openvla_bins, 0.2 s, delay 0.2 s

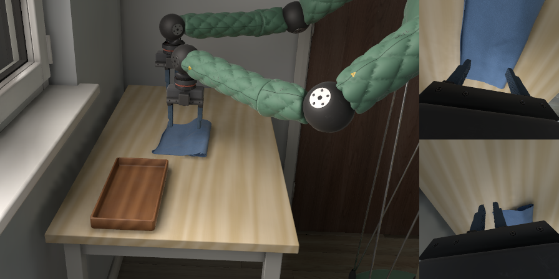R -132 -189 1725, -3 91 42, 100 6 -5, 18. L -77 -50 1535, -3 91 42, 100 6 -5, 78. Base. Camera 677, 3 -91 -42

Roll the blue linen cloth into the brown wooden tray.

129 118 137 128 128 128 42 142 124 138 128 128 128 196 128 128 128
